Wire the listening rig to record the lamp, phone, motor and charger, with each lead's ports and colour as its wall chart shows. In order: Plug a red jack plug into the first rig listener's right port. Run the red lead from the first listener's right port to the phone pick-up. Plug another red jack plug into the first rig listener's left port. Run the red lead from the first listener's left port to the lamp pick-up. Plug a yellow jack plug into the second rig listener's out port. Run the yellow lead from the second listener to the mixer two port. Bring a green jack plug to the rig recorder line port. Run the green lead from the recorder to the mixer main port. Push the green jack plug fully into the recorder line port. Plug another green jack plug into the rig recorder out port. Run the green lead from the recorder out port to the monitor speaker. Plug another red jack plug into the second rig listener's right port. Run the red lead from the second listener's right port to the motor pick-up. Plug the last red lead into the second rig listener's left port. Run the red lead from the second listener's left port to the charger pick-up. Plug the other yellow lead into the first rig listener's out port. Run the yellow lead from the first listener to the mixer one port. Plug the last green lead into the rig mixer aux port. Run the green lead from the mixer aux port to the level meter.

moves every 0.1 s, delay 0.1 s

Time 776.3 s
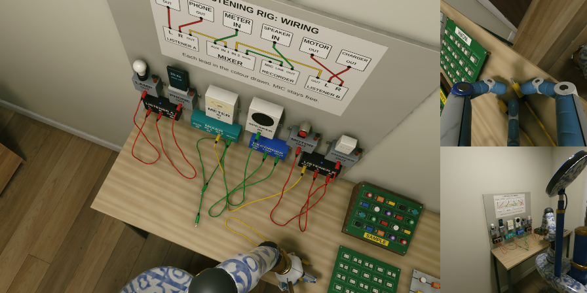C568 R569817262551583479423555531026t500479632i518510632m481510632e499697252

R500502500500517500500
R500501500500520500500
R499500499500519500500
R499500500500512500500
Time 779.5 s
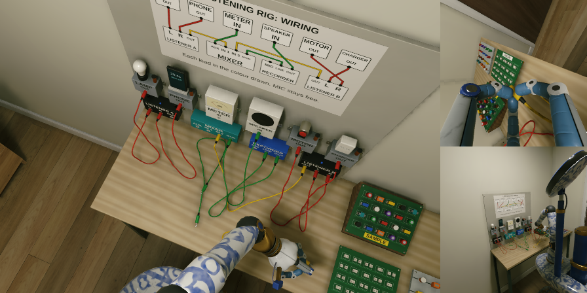C568 R564779267570562465451577540008t500490629i512505632m489505632e480689243

R489442508493490480500
R489440509493490478500
R489440509492490477500t500502500m516495488
R489439509492489477500
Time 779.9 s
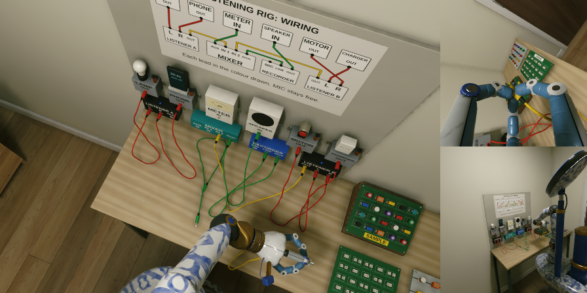C568 R560753271589535472471592525007t500490629i512505632m489506632e468686232

R489438509493489477500i483496487
R490439509493489478500
R490439509493490478500
R489438508493490478500
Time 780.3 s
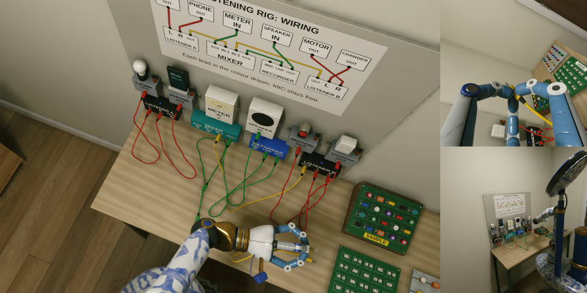C568 R556725275599502486500599512007t500491630i512505632m489506632e460687221

R490439509493491480500e482504482
R490439509494491482500e483504485
R490440509495492484500t500501501i483497487m516495487e486504485
R491442508496493486500
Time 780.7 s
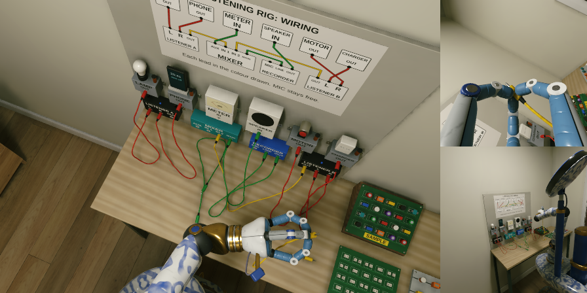C568 R552697279597474501526596505007t500491630i512505632m489506632e452688213

R492448507497496491500
R493453507498498495500m517495487
R494459506499498497500t500500501
R494463505
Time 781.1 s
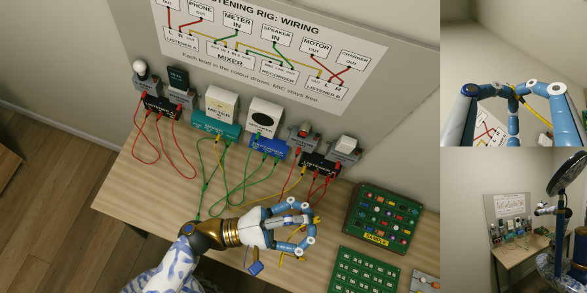C568 R548675283593464507536593503007t500491630i512505632m489506632e449690208

R494466505
R495470505500500499500i482497486m517495486
R496474504
R496477503t500500502
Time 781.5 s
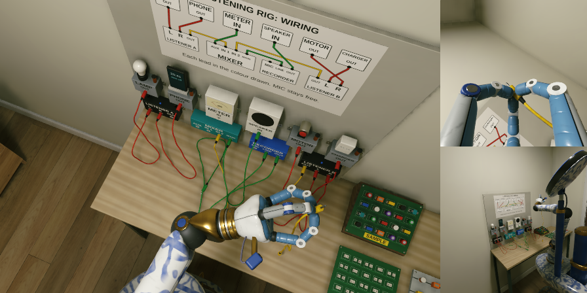C568 R546660285593463507537593503007t500490630i512505632m489506632e449690208

R496480503t500499502
R497482503
R498484503m517496487
R498486502
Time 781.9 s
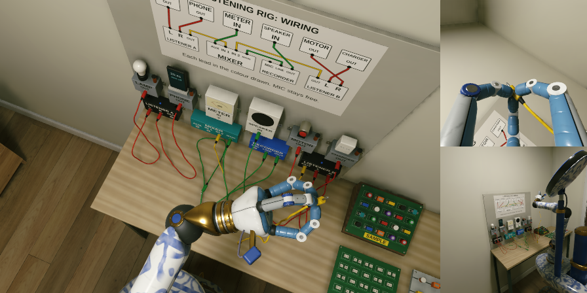C568 R545652286593463507537593503008t500489631i512505632m489506632e450689210

R498487502
R498488501
R498489501
R498490502
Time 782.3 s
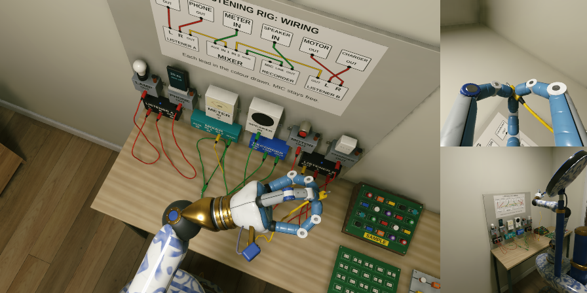C568 R544646287593463507537593503008t500489631i512505632m489506632e451689211

R499494502i482498486
R500498500
hold
hold
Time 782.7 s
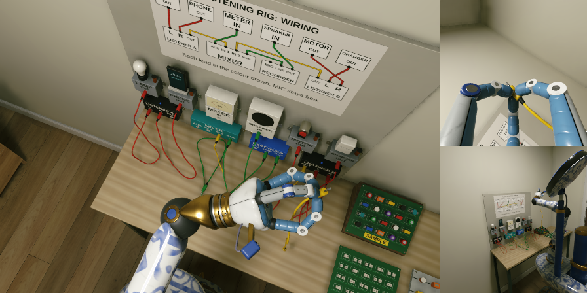C568 R543644287592463508537593503008t500489631i512505632m489506632e452689212

hold
hold
hold
hold
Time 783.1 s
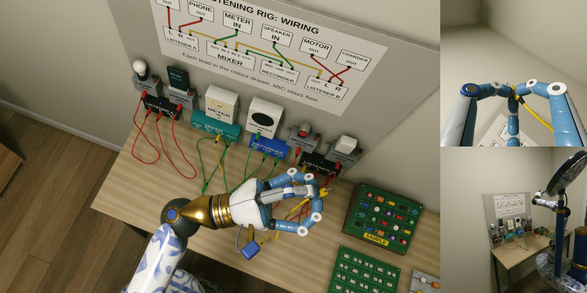C568 R543644287592463508537593503008t500489631i512505632m489506632e452689211

hold
hold
hold
hold
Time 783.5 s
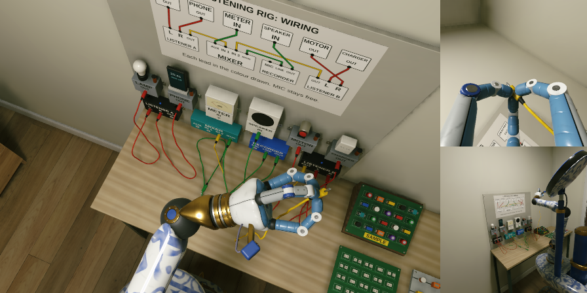C568 R543644287592463508537593503008t500489631i512505632m489506632e452689211

hold
hold
hold
Rt500499501
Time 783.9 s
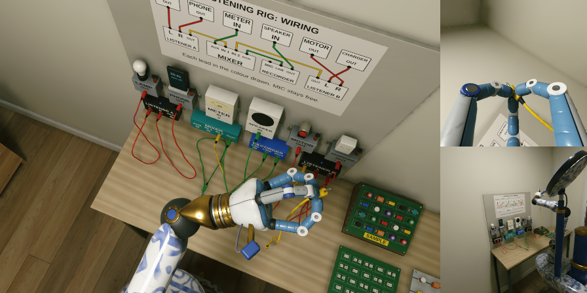C568 R543644287592463508537593503008t500489631i512505632m489506632e452689211

hold
hold
hold
hold
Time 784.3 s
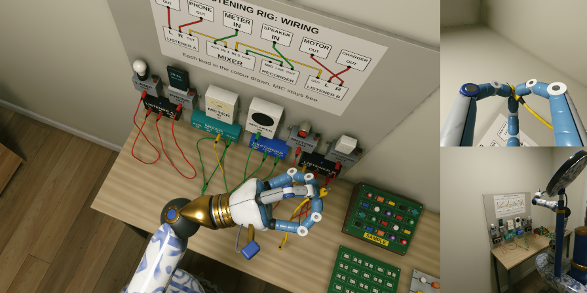C568 R543644287592463508537593503009t500488632i512505632m489506632e452689211

hold
hold
hold
hold
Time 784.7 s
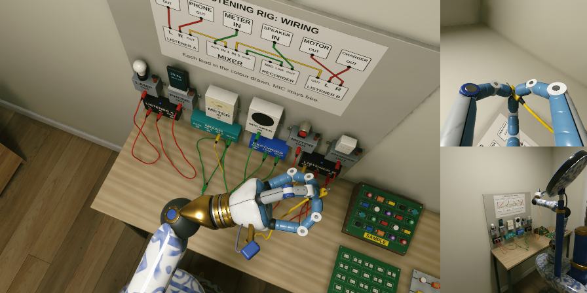C568 R543644287592463508537593503009t500488632i512505631m489506632e452689211

hold
hold
Ri482498487
hold
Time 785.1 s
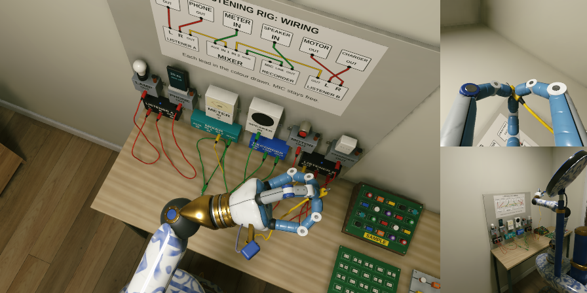C568 R543644287592463508537593503009t500488632i512505631m489506632e452689211

hold
hold
hold
hold
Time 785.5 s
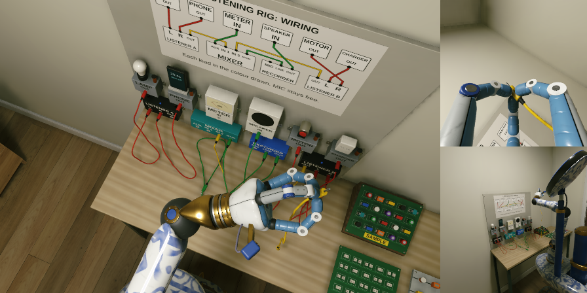C568 R543644287592463508537593503009t500488632i512505632m489506632e452689211

hold
hold
Rm517496486
hold
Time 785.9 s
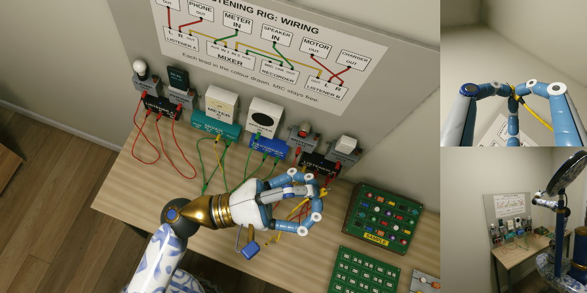C568 R543644287592463508537593503009t500488632i512505632m489506632e452689211

hold
hold
hold
hold
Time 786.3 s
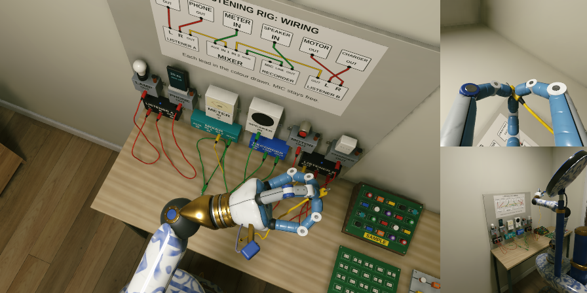C568 R543644287592463508537593503009t500488632i512505631m489506632e452689211

hold
hold
hold
hold
